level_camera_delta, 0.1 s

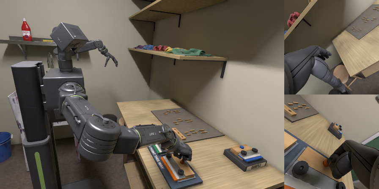R 221 500 577, 17 99 3, 97 -17 19, 0, tips 17 37 67, 14 41 105, 5 36 63, -9 34 56, -18 32 51. L -258 187 1323, 0 100 0, -92 0 -39, 81, tips 13 10 103, 18 -89 104, 3 -90 105, -11 -90 102, -24 -88 86. Base. Camera 559, 2 31 95, 100 -6 0

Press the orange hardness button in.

R499512499499500503500t500500500i500499500m500500500r500500500l500500501 L503500500500500500500 B500500500
